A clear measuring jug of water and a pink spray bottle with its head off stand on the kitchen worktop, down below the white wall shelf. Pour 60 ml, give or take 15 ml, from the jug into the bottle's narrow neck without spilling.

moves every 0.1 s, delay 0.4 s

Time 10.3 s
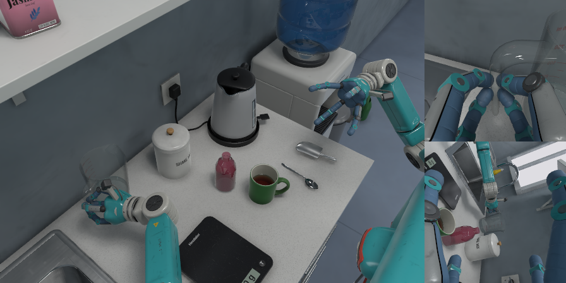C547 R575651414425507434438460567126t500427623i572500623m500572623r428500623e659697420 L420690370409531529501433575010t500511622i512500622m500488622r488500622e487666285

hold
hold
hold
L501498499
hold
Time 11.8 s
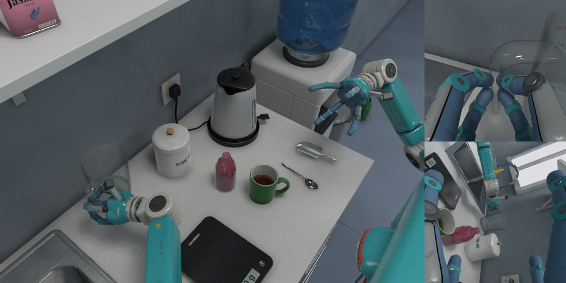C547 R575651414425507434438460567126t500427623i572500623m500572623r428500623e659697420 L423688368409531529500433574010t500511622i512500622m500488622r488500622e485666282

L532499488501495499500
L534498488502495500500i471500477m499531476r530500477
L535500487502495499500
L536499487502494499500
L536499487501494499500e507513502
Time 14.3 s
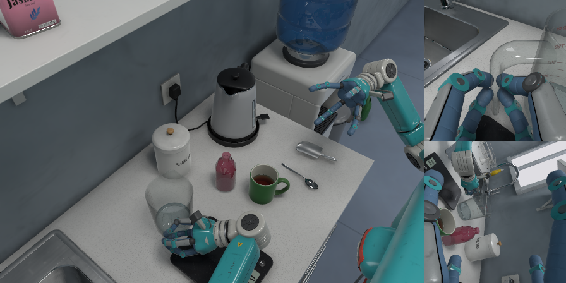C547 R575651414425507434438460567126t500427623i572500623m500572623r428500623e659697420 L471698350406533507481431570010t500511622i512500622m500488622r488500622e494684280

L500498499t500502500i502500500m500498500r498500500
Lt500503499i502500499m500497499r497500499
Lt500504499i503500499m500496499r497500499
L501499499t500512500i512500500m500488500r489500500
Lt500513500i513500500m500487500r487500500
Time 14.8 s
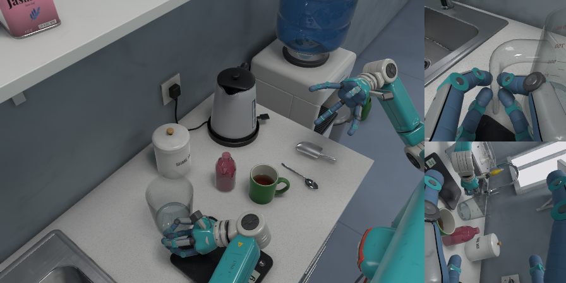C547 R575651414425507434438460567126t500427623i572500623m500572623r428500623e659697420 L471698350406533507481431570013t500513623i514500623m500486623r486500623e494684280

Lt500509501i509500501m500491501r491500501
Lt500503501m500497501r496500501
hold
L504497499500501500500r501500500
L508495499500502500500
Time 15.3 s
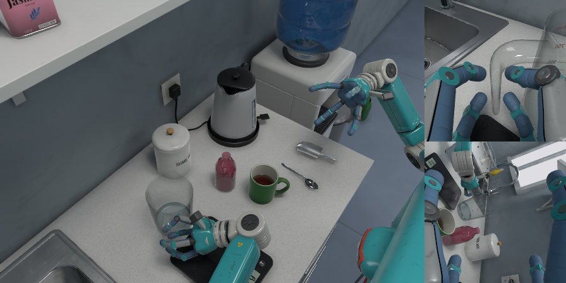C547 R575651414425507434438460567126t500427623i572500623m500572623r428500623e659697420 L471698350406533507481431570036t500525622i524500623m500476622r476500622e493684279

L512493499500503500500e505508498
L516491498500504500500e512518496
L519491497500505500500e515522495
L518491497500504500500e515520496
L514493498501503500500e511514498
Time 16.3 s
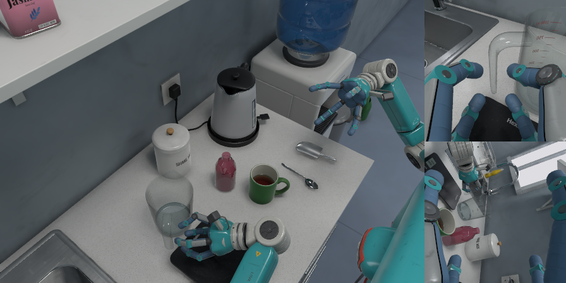C547 R575651414425507434438460567126t500427623i572500623m500572623r428500623e659697420 L482693349407533516488431571038t500526623i526500623m500474623r474500623e500693278

hold
R501494499e504493501 L501494500e499494500
R501486499e506483502 L501486500e499486500
R501478499e505476503 L500477500500501500500e499479500
R501474499e503475503 L500474499e498477500
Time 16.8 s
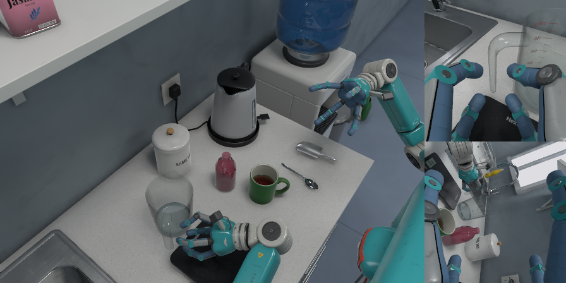C547 R575651414425507434438460567126t500427623i572500623m500572623r428500623e659697420 L482693349407532516488430571038t500526623i526500623m500474623r474500623e501694277

R500474500e502475503 L500474499e499477501
R500477500e502477501 L501477500e500478501
R501479500e502478500 L501479500e500479501
R501483499e503481498 L501483500e501481499
Re503487497 L500491499e502488498
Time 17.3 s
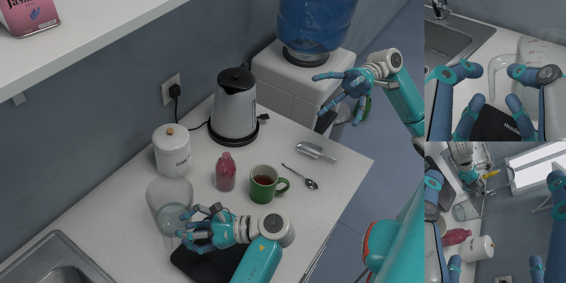C547 R575641414425507434438460567126t500427623i572500623m500572623r428500623e661688421 L482683349407532517489431571038t500526623i526500623m500474623r474500623e500686278

hold
R500499500
hold
hold
R496499495501501500500t500502500i498500500m500498500r502500500 L499497498501500499500t500502500i502500500m500497500r498500500
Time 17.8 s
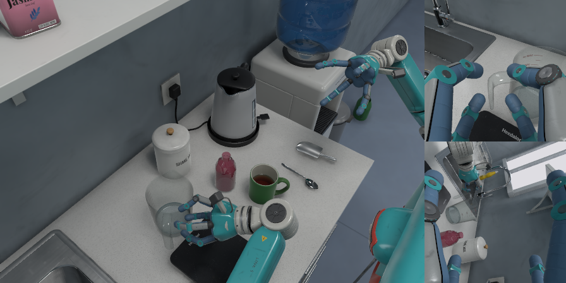C547 R575634414425507434438460567126t500427623i572500623m500572623r428500623e662677421 L482676349407532517489431571038t500526623i526500623m500474623r474500623e501676277

R490500489502503500500t500511500i489500500m500489500r511500500 L498495495503502497500t500511500i510500500m500489500r489500500
R481502482503505499500t500512500i488500500m500488500r512500500 L495495491506503495500t500519500i519500500m500481500r481500500
R473503476505507499500t500511499i489500499m500489499r511500499 L493494488508505493500t500525500i525500500m500475500r474500500
R466505470506509498500t500507499i490500499m500490499r510500499 L490492486510506491500t500526500i528500500m500472500r472500500
R461506466506510498500t500506500i489500500m500489500r511500500 L489491483512507490500t500527500i529500500m500471500r471500500
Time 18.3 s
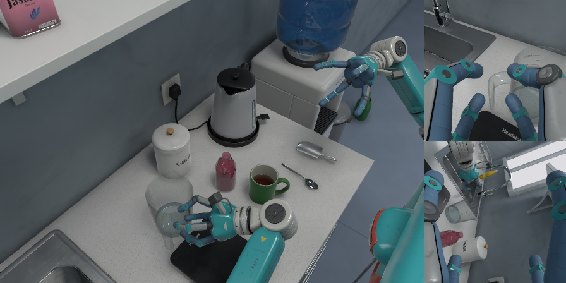C547 R574634413424507435439459568126t500429623i571500623m500571623r429500623e662677421 L482675349407533518488430570040t500527623i527500623m500473623r474500623e501676277

R460506465506511498500t500505500i488500500m500488500r512500500e476498506 L489491482512507490500t500519500i522500500m500478500r479500500
R460506464507511498500t500505500i488500500m500488500r512500500e467500504 L488491482513507490500t500511500i514500499m500485499r486500499
R460506464507511498500t500506500i488500500m500488500r512500500e458502501 L488491483513507490500t500507499i506500499m500494499
R459506464506511498500t500508500i489500500m500489500r511500500e450506494 L488491483513508489500
R459506465506510499500t500509500i495500500m500495500r505500500e444509485 L487492485512508489500t500502499r499500500
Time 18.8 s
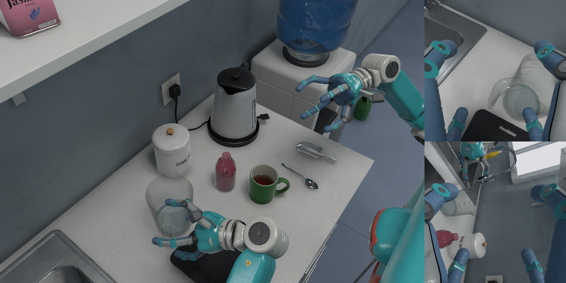C547 R554638397415517451449454573093t500445623i551500623m500551623r449500623e654677423 L476672341418543536483420557120t500567624i567500624m500434624r434500624e498677259

R460506465507511498500t500509500i495500500m500495500r505500500 L485494487512507490500
R460506465507511498500t500509500 L484496489513507490500
R459506465506511498500t500503500i493500499m500493499r507500499 L483497490513507490500
R459507464507511498500t500510498i482500495m500481495r519500495 L483498490512508489500e508494471
R460506465507511498500t500502500i498500500m500498500r502500500 L482498491512508489500
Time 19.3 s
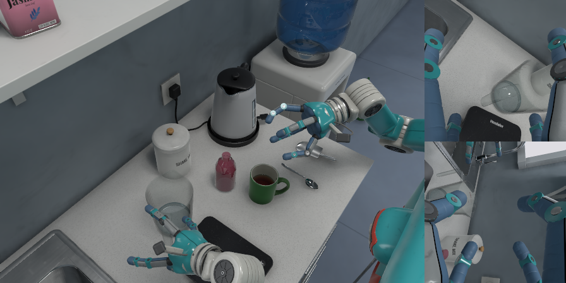C547 R533642380408523468460447575072t500454623i539500623m500539623r461500623e632679421 L470669334432547556474413542126t500573623i572500623m500428623r427500623e498675241

R460507466506511498500t500502500i504500501m500504501r496500501 L482498492513507490500
R461509465506511498500t500499501 L482499492513507490500
R464518469506509499500m500506501r494500501 L483499492512508490500
R468528474506508499500e484498472 L483498492512508489500
R477540483504505499500e498505482 L485498493511507490500
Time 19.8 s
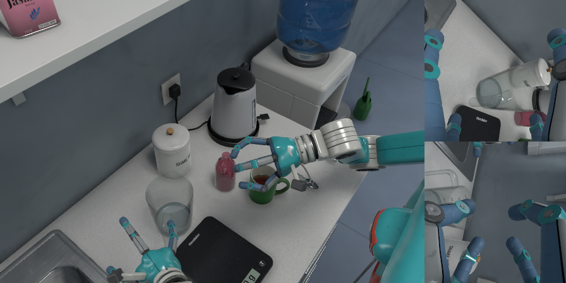C547 R511646361405530491473439575051t500464622i529500621m500528622r472500622e603680403 L461668329451544575460412525126t500573623i572500623m500428623r427500623e501672224

R485547492502502500500e510513489 L488498495510505492500
R491551498500501500500e516517494 L492498496507503495500
R494551500e517516496 L495499497504502497500
R496547501e515513496 L498499498502502498500
R497540501e512510496 L500498500501501499500
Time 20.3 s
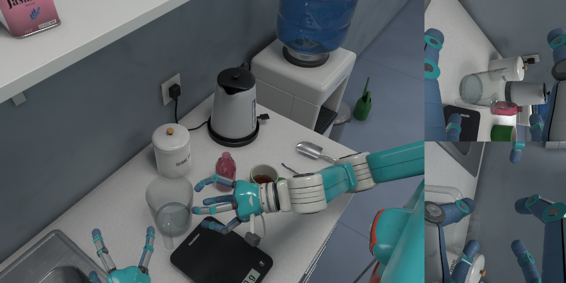C547 R493665347406532507483433572060t500463623i536500623m500536623r464500623e593680385 L451667325470532590445417511126t500573623i572500623m500428623r427500623e501662214

R498529500
R498518500
R499507499
hold
R501499500
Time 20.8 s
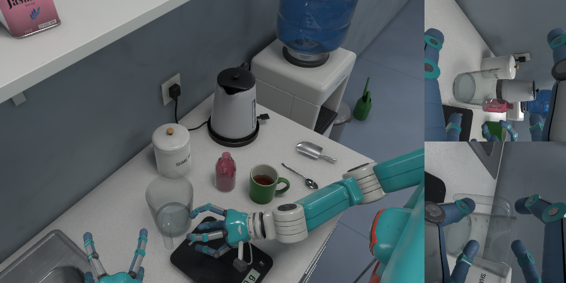C547 R490689348406532508483433572060t500463623i536500623m500536623r464500623e599687382 L450667325473529592443418509126t500573623i572500623m500428623r427500623e501661214

hold
hold
hold
R501498500
R501497500
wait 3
Re498498504
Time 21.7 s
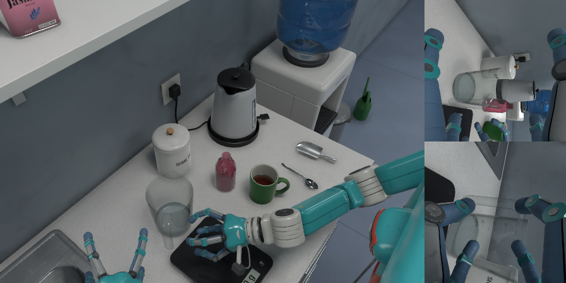C547 R490691348406532508483433572060t500463623i536500623m500536623r464500623e600687382 L450667325473529592443418509126t500573623i572500623m500428623r427500623e501661214

Re495493510
Re492490514
R499499499t500505500i495500500m500495500r505500500e492490512
R497500500
R494501500t500505500i495500500m500495500r505500500
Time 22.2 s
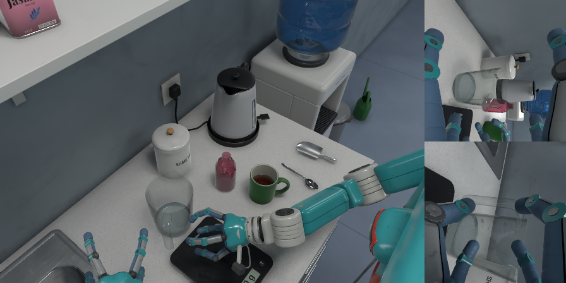C547 R490691348406532508483433572060t500463623i536500623m500536623r464500623e600687383 L450667325473529592443418509126t500573623i572500623m500428623r427500623e501661214

R491502500t500505500i495500500m500495500r505500500
R488504500t500506499i492500498m500491498r509500498
R484506501t500502500i498500500m500498500r502500500
R482506501t500505499i492500498m500492498r508500498
R481506501t500499501i502500501m500502501r498500501
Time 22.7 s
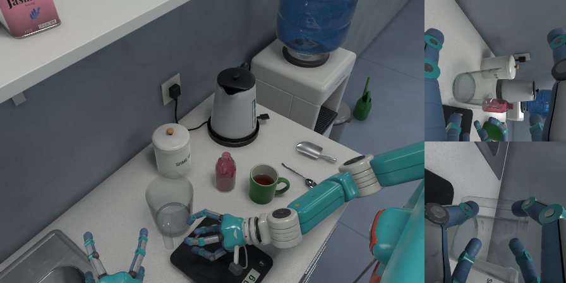C547 R488692348406533508483433572050t500468623i532500623m500532623r468500623e596683387 L450667325473529592443418509126t500573623i572500623m500428623r427500623e501661214

R482506501
R485504501
R489503500t500499500e491492496
R492502500e492492500
R495500500e494494500
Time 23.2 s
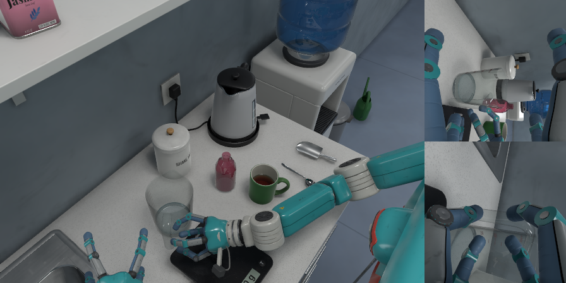C547 R478696349406532508483433572039t500473623i526500622m500526622r474500622e591680382 L450667325473529592443418509126t500573623i572500623m500428623r427500623e501661214

Re498497500
hold
hold
Rt500504500i497500500m500497500r504500500
Rt500505500i495500500m500495500r505500500
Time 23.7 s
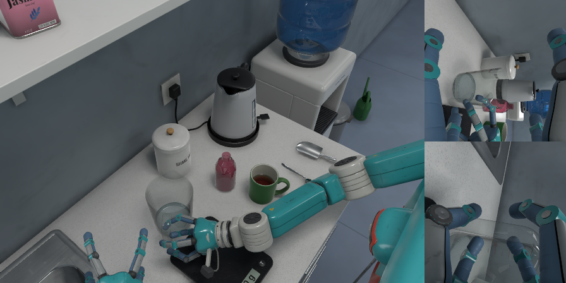C547 R473697349406532508483433572043t500471623i529500623m500528623r472500623e587676380 L450667325473529592443418509126t500573623i572500623m500428623r427500623e501661214

Rt500505500m500495500r505500500
Rt500505500i495500500m500495500r505500500
Rt500505500i495500500m500495500r505500500
Rt500505500i495500500m500495500r505500500
Rt500505500i495500500m500495500r505500500
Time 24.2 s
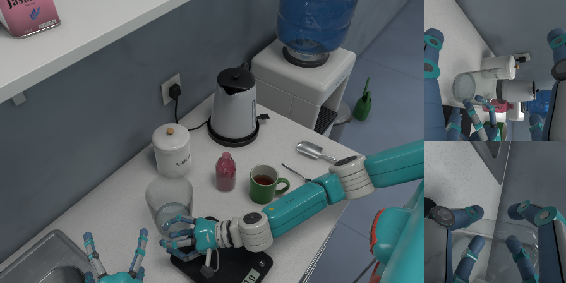C547 R473697349406532508483433572037t500475623i526500623m500526623r475500623e587676380 L450667325473529592443418509126t500573623i572500623m500428623r427500623e501661214

Rt500505500i495500500m500495500r505500500
Rt500505500i495500500m500495500r505500500
Rt500505500i495500500m500494500r506500500
Rt500505500i495500500m500494500r501500500
Rt500505500i494500500m500494500
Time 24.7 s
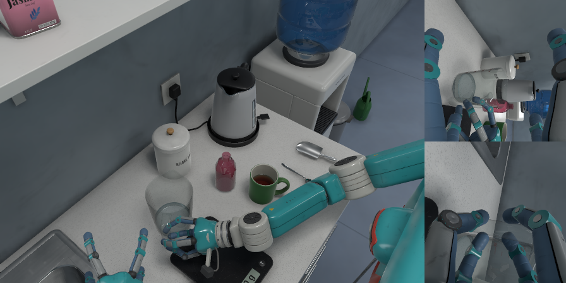C547 R473697349406532508483433572023t500482623i519500623m500519623r481500623e587676380 L450667325473529592443418509126t500573623i572500623m500428623r427500623e501661214

Rt500504498i495500498m500494497r507500497
Rt500512492i482500489m500481488r521500488
Rt500520486i472500479m500469477r532500478
Rt500523484i469500475m500467474r533500475
Rt500521485
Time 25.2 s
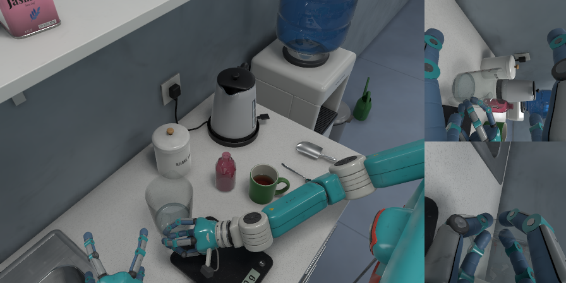C547 R473697349406532508483433572014t500488624i514500624m500515625r483500624e587676380 L450667325473529592443418509126t500573623i572500623m500428623r427500623e501661214

R501497500
R500494500i470500477
R500490500
R501487499
R502483499
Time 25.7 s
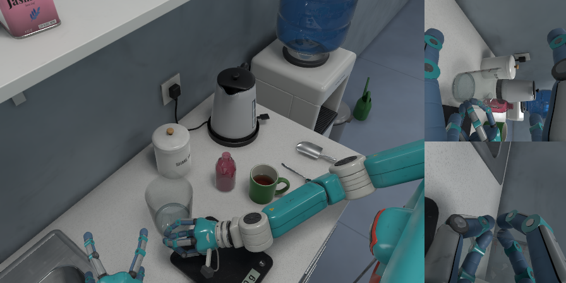C547 R473697349406533508483433572009t500490622i512500622m500512623r487500623e587676380 L450667325473529592443418509126t500573623i572500623m500428623r427500623e501661214

R503481501
R504482501
R504485500502500501500
R503488500e498497506
R503491500
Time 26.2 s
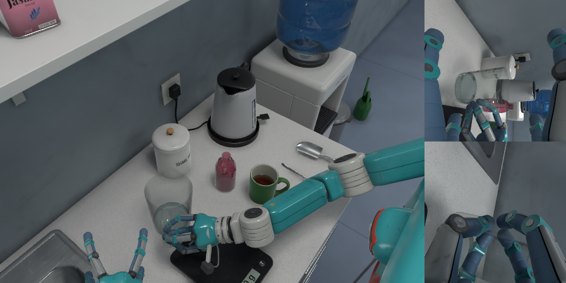C547 R473692349406533508483434573009t500490622i511500622m500512623r488500622e586675382 L450667325473529592443418509126t500573623i572500623m500428623r427500623e501661214

hold
hold
hold
R501494499 L502499501
R501490500 L503500502500500499500
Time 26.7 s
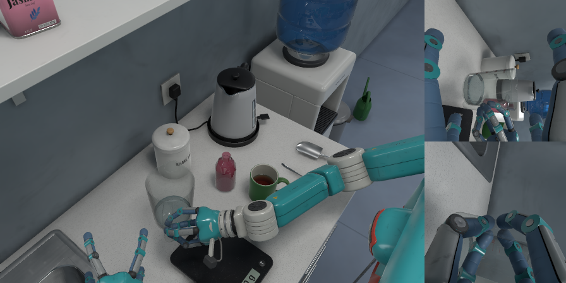C547 R475686350406532508483433572009t500490622i511500622m500512623r488500622e586674385 L450667325473529592443418509126t500573623i572500623m500428623r427500623e500662214

R501486500i471500477m499468475r531500477 L504500504500501498500
R502482500 L506500507500501498500
R508479502500498499500 L507500509500502498500
R516478505500496499500 L509500510500502497500
R523478507499495499500e510497526 L510501513500502496500
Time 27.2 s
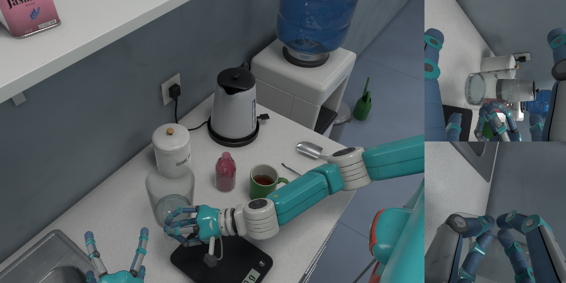C547 R475684350406532508483433572009t500490622i511500622m500512623r488500622e586674385 L450667326474529592442419509126t500573623i572500623m500428623r427500623e500662214

R527477508499494499500e512496530 L511501515499502495500
R530478509499493499500e515497531 L512502516499503495500
R532480510498493499500e518497531 L513503518500503495500
R533481511496492499500e521496531 L515503521500503494500
R533481510496492500500e522496530 L516502522499504493500
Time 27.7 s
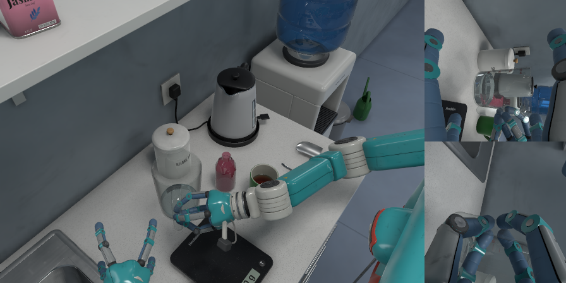C547 R482673352406534501477435573009t500490622i511500622m500512623r488500622e587672393 L454668332479531593438423512126t500573623i572500623m500428623r427500623e499663218

R533481510495492499500e523495529 L516503522499504493500
R533481510494492499500e524493528 L516503522499504493500
R533481511492492498500e525491528 L516503523499504493500
R533482511491492497500e526489527 L517503523500504493500
R532482510491493497500e527488525 L517503523500504493500
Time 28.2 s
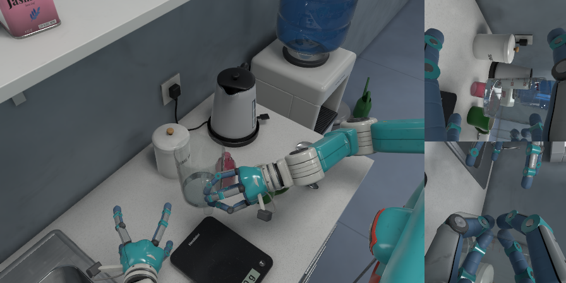C547 R500664357408535485466441573009t500490622i511500622m500512623r488500622e598670410 L462671343489534593430430517126t500573623i572500623m500428623r427500623e496666226

R530483510491493497500m499468474e527487523 L516504522499504494500
R527485509490493496500e525487520 L517505521499503494500
R523487509489494496500e524488517 L517506520500503495500
R519489509489495496500 L517506518500503496500
R516491508489496495500 L516507515500502496500
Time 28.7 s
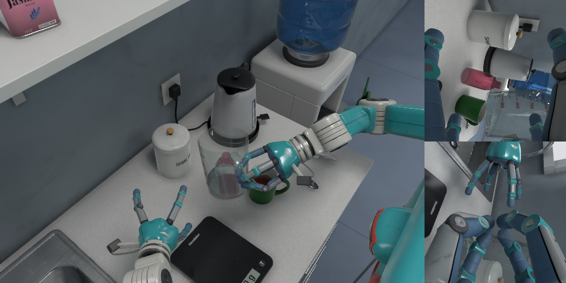C547 R518655363413535466452456576009t500490622i511500622m500512623r488500622e612665424 L471674356500536593423441523126t500573623i572500623m500428623r427500623e494669238

R512494508489497495500 L515507513500501497500
R507497507490498495500 L514506511500501498500
R503499506491499495500 L513507507
R500500505491499496500 L511507505
R499501503493500497500 L509505503
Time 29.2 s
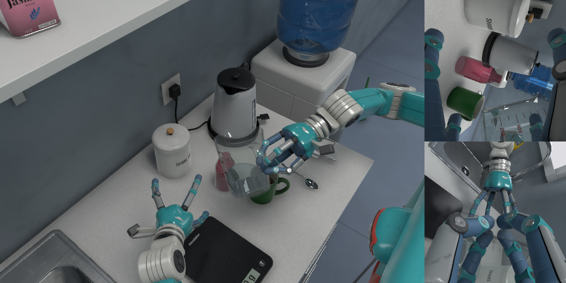C547 R528649367420534450442478578009t500490622i511500622m500512623r488500622e624659433 L479678366508536593419448527126t500573623i572500623m500428623r427500623e495672247

R499501502495500498500 L508504503
R499500502496500498500m499468474r530500477 L506503502
R500499501497500499500m499468474 L504501501
Rm499468474
R501499499m499468474
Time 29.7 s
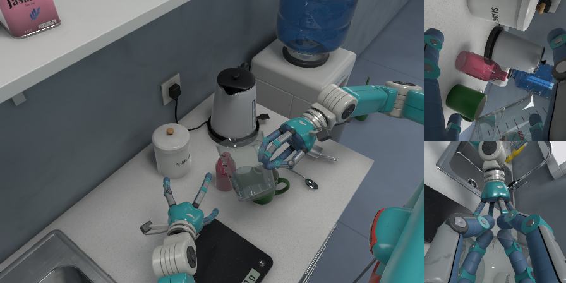C547 R529650370424531443439496579009t500490622i511500622m500512623r488500622e629659434 L485682370509536593419449528126t500573623i572500623m500428623r427500623e497675251

Rm499468474
Rm499468474
Rm499468474 L501499499
R500499500m499468474 L502500500
R499501501500500499500m499468474 L503501501
